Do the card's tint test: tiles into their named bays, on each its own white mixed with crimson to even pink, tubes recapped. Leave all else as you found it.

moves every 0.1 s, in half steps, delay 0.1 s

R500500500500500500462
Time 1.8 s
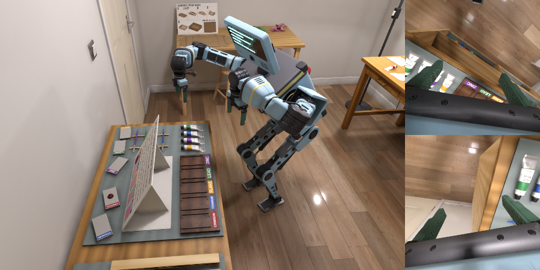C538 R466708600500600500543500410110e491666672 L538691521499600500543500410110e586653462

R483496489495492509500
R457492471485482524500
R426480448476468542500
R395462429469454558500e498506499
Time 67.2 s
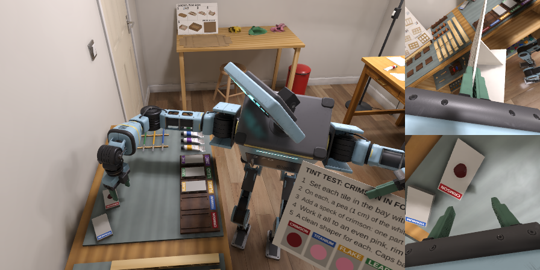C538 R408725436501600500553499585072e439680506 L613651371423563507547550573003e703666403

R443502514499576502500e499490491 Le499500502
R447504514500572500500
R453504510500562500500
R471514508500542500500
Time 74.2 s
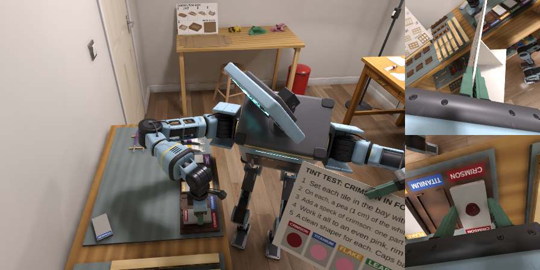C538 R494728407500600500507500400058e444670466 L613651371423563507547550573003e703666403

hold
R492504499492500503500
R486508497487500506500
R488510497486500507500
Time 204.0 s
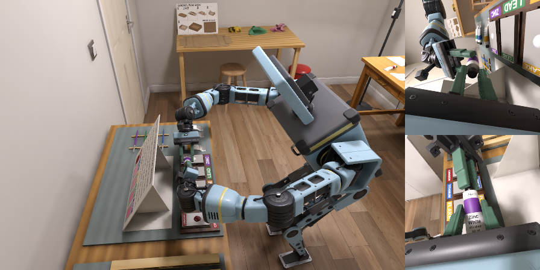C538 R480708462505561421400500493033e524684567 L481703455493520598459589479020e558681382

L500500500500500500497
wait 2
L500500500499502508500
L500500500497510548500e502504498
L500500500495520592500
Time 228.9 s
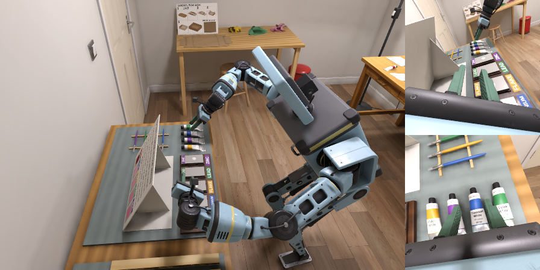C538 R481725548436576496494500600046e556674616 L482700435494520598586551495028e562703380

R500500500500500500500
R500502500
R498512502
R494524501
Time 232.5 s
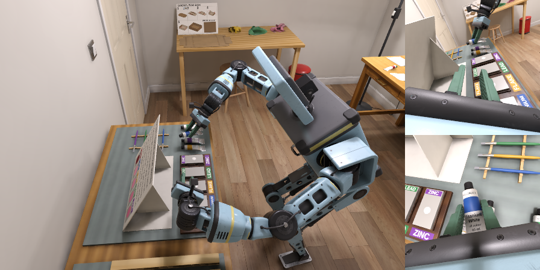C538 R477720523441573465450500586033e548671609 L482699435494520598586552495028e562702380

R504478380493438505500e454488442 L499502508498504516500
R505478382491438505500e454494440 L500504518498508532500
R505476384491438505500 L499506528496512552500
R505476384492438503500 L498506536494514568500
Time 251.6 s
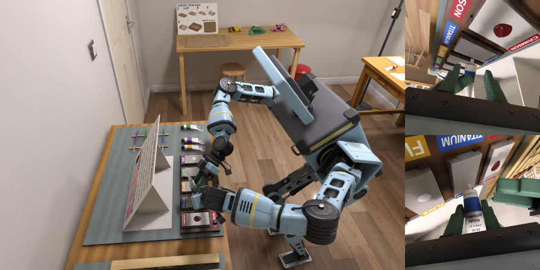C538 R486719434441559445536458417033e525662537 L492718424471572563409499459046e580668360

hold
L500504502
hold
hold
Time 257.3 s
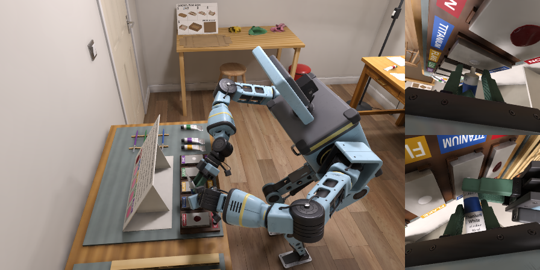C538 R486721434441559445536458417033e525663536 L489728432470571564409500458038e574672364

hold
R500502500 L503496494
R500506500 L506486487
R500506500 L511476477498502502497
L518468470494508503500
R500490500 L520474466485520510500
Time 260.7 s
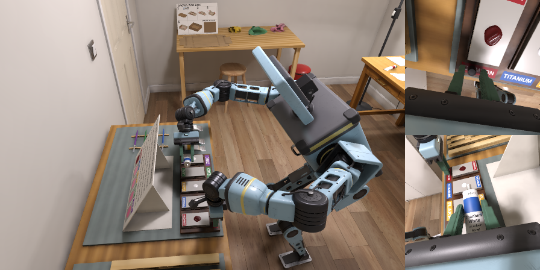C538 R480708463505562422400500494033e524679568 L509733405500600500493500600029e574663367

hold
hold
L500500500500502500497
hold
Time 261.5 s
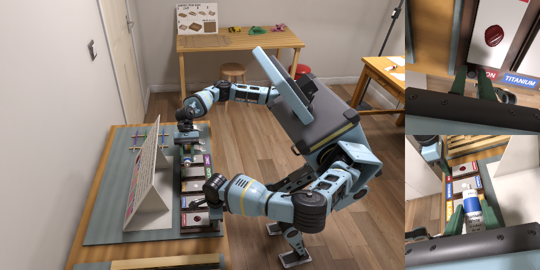C538 R480708462505562422400500494033e524679568 L509735405500600500493500600023e573664366

L500500498500500500497
hold
L500500500500500500497
hold
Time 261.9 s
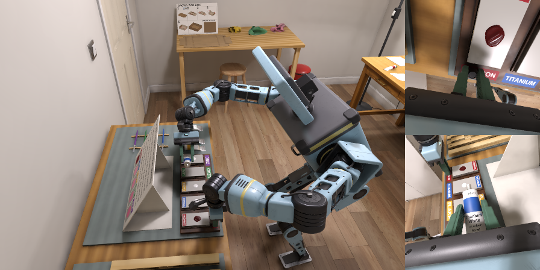C538 R480708462505562422400500494033e524679568 L509735405500600500494500600017e574664366

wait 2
L500482500
L500464502500498500500
L495452507506486499500
L492450515513474495500e501482506
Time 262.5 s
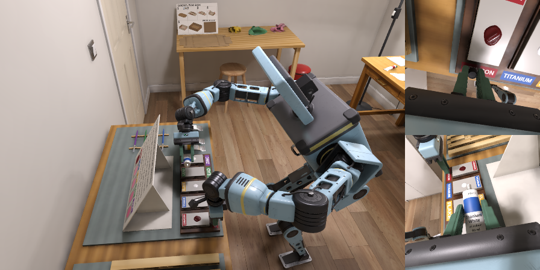C538 R480708462505562422400500494033e524679568 L509731405500600500493500600017e574662366

L485462524523456495500e495490507
L480476534529440491500e498504502
L476484537533432490500e492514501
L473484539534432488500e496512500
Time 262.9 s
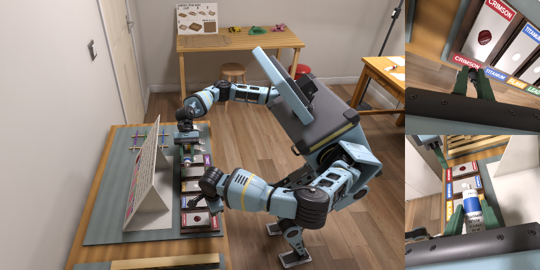C538 R480708463505562422400500494033e524679568 L506723410502599516462486591017e574661367

L476482537534434482500e494512501
L477482540535436476500e489514505
L475482539535438472500
L476482537534440468500
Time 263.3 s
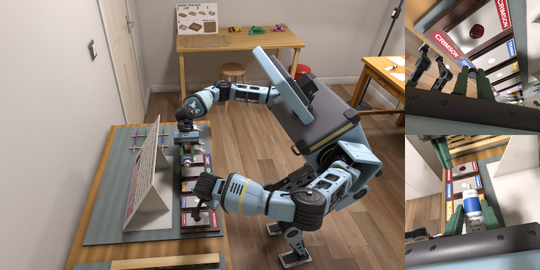C538 R480708463505562422400500494033e524679568 L500719419500591542421474555017e572663368

L476480537534440466500
L476478537534442464500
L476480537535448458500
L476480535538452452500
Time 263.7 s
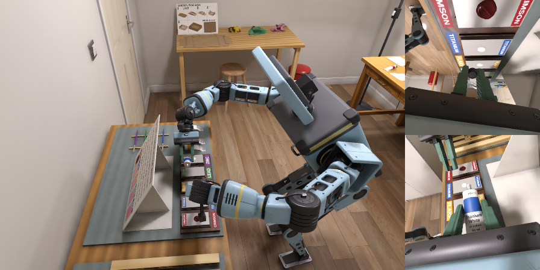C538 R480708462505562422400500494033e524679568 L495715427498577564401490509017e570667369

L476480535538454450500
L476476535536456448500
L476476535536460446500
L476478535537466442500
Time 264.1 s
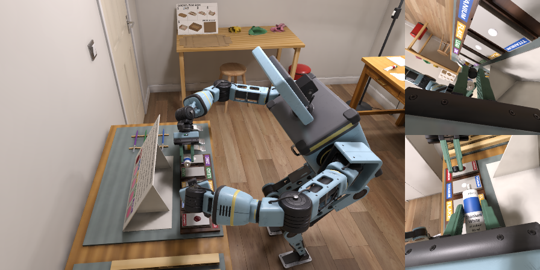C538 R480708462505562422400500494033e524679568 L490710435498556582407529477017e566673372

L476478533537472440500
L476478533535474440500
L478480534532476445500
L482484534529480455500e486514515
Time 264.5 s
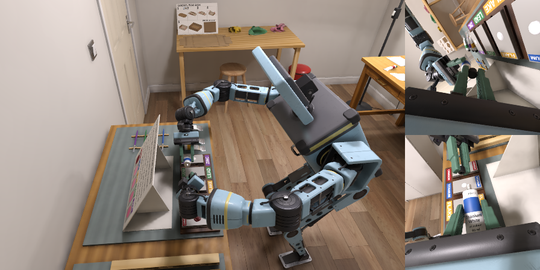C538 R480708462505562422400500494033e524679568 L484705442498533594437573473017e561679377

L488492531517488472500e493506511
L493498525507496489500
L498502514502498496500
R500500500 L500502504
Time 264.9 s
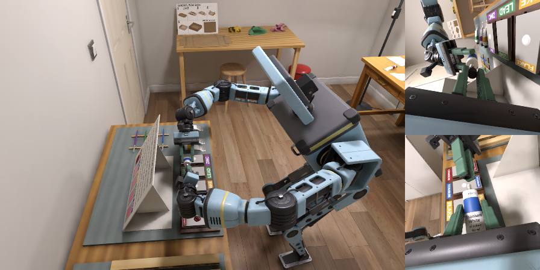C538 R480708463505562422400500494033e524679568 L481703449495520598458589480017e559681380

hold
hold
L499500506
L498502514
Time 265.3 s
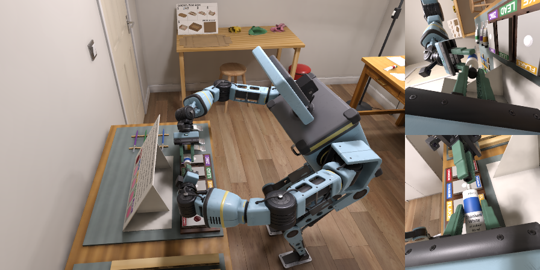C538 R480708462505562422400500494033e524679568 L481703450494520598459589480017e559681380

L498504518
L498504516
L498502514
L499502512
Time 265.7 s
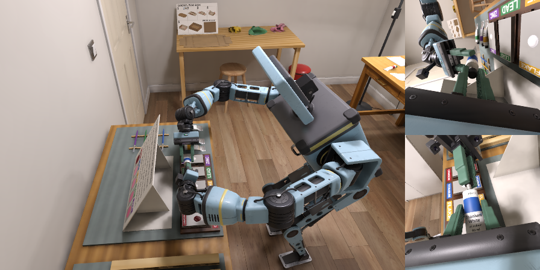C538 R480708463505562422400500494033e524679568 L481704453494520598459589480017e559681381

L499502512
L501502510
L501502510
L501502510499502508500
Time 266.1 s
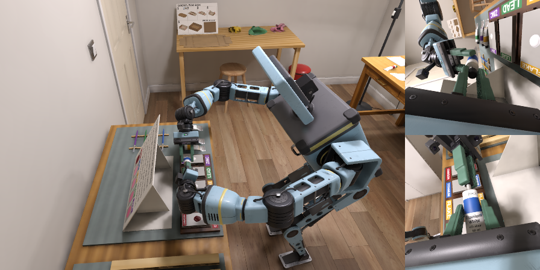C538 R480708463504562422400500494033e524679568 L481704454494520598459589480017e558682382

L501502508497510548500
L501502508496520590500
L499502506493524612500
L499502506493524616500
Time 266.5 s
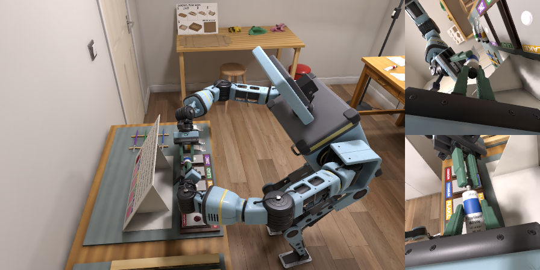C538 R480708463504562422400500494033e524679568 L481704454494519598423562483017e558684382

L500500502493522616500
L500500500495522614497e502518496
L500500500495524614500
L500500502493522614500
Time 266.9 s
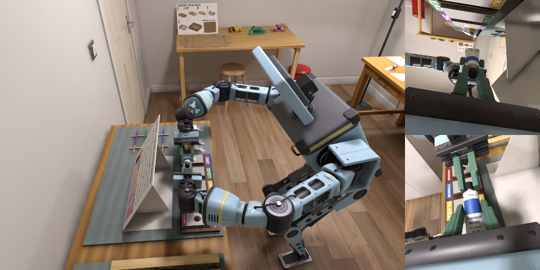C538 R480708462505562422400500494033e524679568 L481704455494519598402480499016e559689381

L500500502493522614500
L500500500493522614500
L498500500495522614500
L498500500495522612500
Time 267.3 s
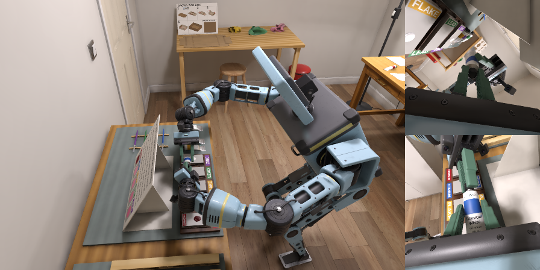C538 R480708463505562422400500494033e524679568 L481704455494520598452413515016e559694382

L500500502493522614500
L500500502493522614500e500514504
L500500502493524614500
L498500500493524614500
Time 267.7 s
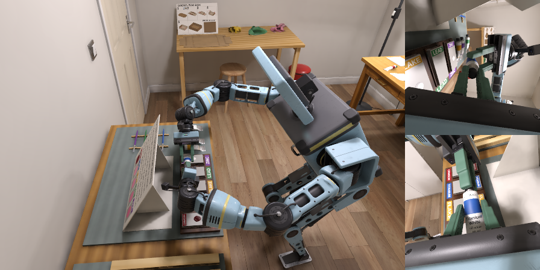C538 R480708463505562422400500494033e524679568 L481704455494520598537409520016e559698383

L498500500495522614500
L500500500495522614500
L500498500493522614500
L498498502493524614500
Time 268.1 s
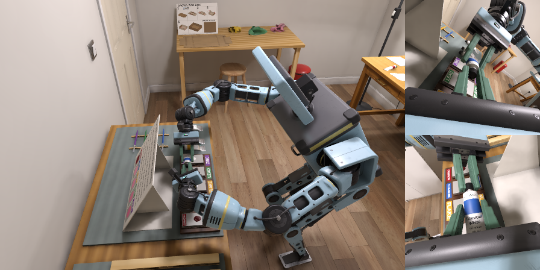C538 R480708462504562422400500494033e524679568 L481704455494520598595470512016e559703384

L498500502495524614500
L498500500495524614500e499512508
L500500500493522614500
L498498500495522614500
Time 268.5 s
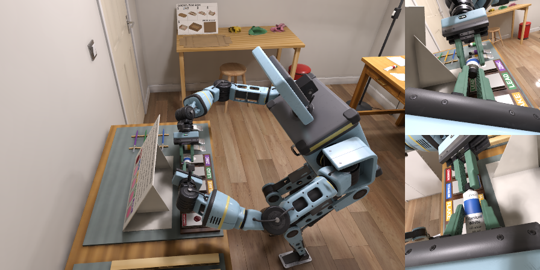C538 R480708463504562422400500494033e524679568 L481704455495520598585553494016e559706387

L498498500495524616500
L498498502494520606500
L498500502496512568500
hold
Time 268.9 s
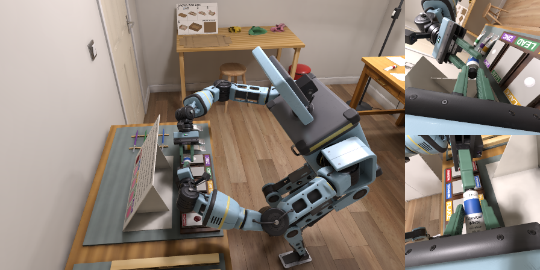C538 R480708463504562422400500494033e524679568 L481704455494520598520596482016e559709389

hold
hold
L500498500500500500507
hold
hold
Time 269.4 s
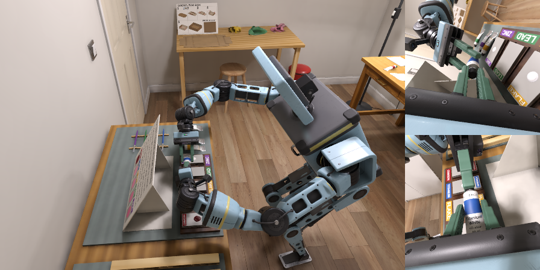C538 R480708462504562422400500494033e524679568 L481704455494520598515597481023e559709389

hold
L500500500501494474500
L500500500504484428500
L500500500508478396500
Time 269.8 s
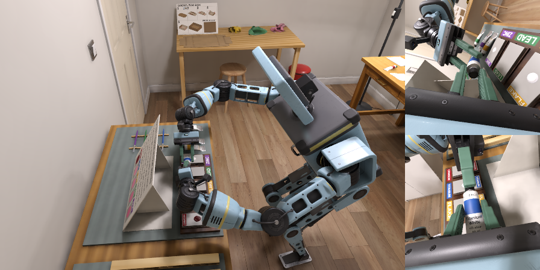C538 R480708462505562422400500494033e524679568 L481704456494520598523596482023e559709389

L500502500507478388500e499482490
L500500500507478386500
L500498500507476386500
L500500500507476386500
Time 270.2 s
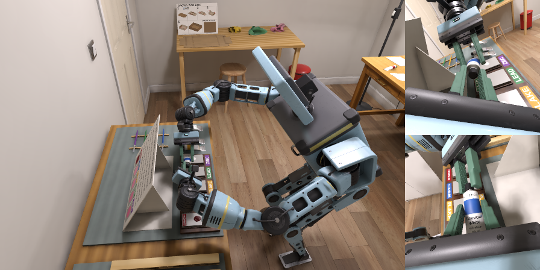C538 R480708462505562422400500494033e524679568 L481704456495519598587549495023e559706387

L500500500505476386500
L500500500505476386500
L500502500507476386500e499478490
L500500498507476386500
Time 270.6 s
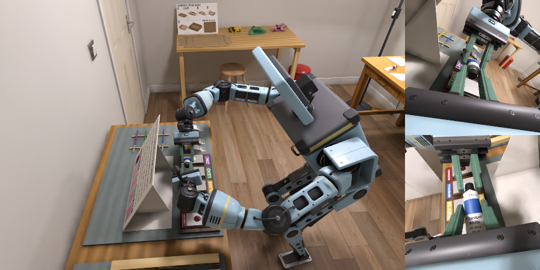C538 R480708462505562422400500494033e524679568 L481704456494520598589456514023e559701384

L500500498507476386500
L502500500507478388500
L500500500507478388500
L500500500507476386500
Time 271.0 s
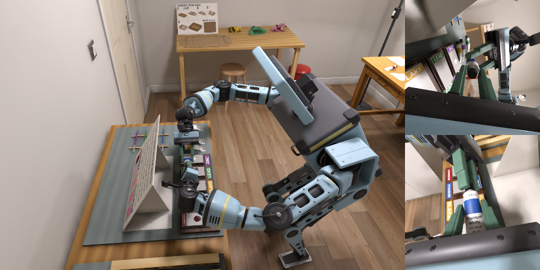C538 R480708462505562422400500494033e524679568 L481704455494519598533408520023e559699383

L500502500505476384500
L500500500505478386500
L500500500507476386500e499470494
L500500500507476386500
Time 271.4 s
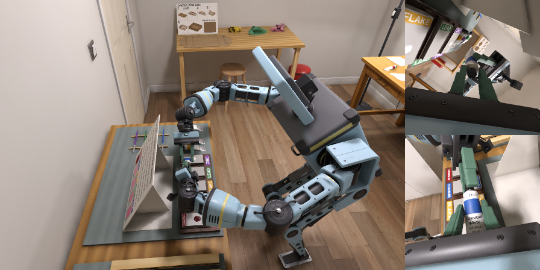C538 R480708462505562422400500494033e524679568 L481704456494519598439422512023e559693382

L500500498507478386500
L500500500507478386500
L500500502505478386500
L502500500505478388500
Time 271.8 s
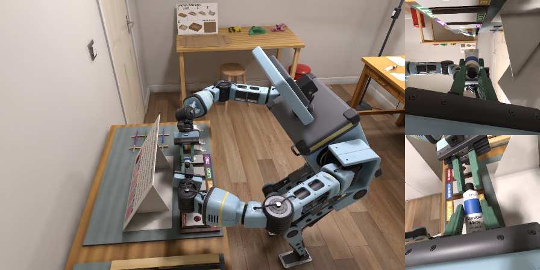C538 R480708462505562422400500494033e524679568 L480704455494519598401485497023e558689382

L502500500507476388500
L500500500507476386500
L500500500507478384500
L500500500504482412500
